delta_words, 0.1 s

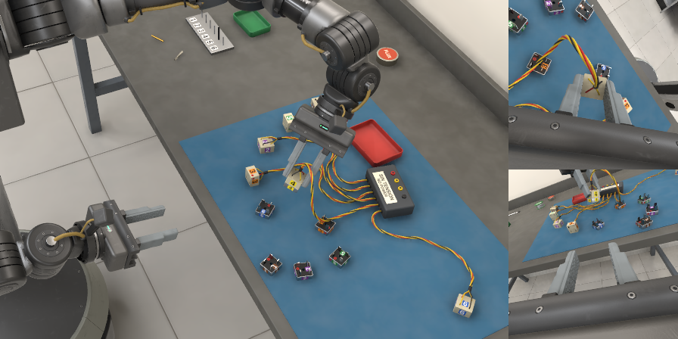R -119 979 744, 83 26 49, 49 7 -87, 43. L 118 978 862, -42 79 -45, -88 -24 41, 28. Camera 1061, 3 75 67, 100 -4 0

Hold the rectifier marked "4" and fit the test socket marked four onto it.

R right 0 L right 10 down 22 away 6 tipnear 2 cw 5 tipright 8 close 28
